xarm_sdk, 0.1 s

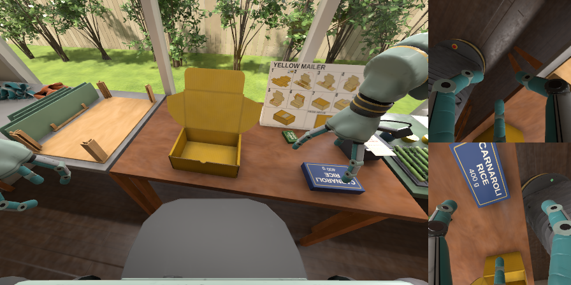R 369 -327 900, -1 0 -100, -59 80 0, 142, tips 0 -81 147, 70 40 147, -70 41 147. L 268 419 896, 0 0 -100, 50 87 0, 60, tips 0 38 147, 33 -19 146, -33 -19 147. Base. Head 0 46. Camera 104 0 1224, 69 0 -72, 0 -100 0
right.set_servo_cartesian([369.2, -327.1, 899.6, 179.8, -0.2, -143.6])
right.set_gripper_position(850)
right.move_thumb(0.0, -81.3, 146.8)
right.move_index(69.7, 40.2, 146.6)
right.move_middle(-69.9, 40.6, 146.7)
left.set_servo_cartesian([267.5, 419.3, 895.6, -179.8, 0.1, 150.1])
left.set_gripper_position(358)
left.move_thumb(0.0, 37.6, 146.6)
left.move_index(33.0, -19.0, 146.4)
left.move_middle(-32.7, -19.3, 146.5)
base.move(0.0, 0.0, 0.0)
head.move(0.0, 46.0)

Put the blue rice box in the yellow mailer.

right.set_servo_cartesian([369.2, -363.9, 897.5, 179.8, -0.3, -155.6])
right.move_index(69.8, 40.2, 146.5)
right.move_middle(-70.5, 40.4, 147.1)
left.set_gripper_position(359)
left.move_thumb(0.0, 37.2, 145.9)
left.move_index(33.1, -19.1, 146.3)
left.move_middle(-33.0, -19.4, 146.5)
base.move(0.1, 0.0, 0.0)
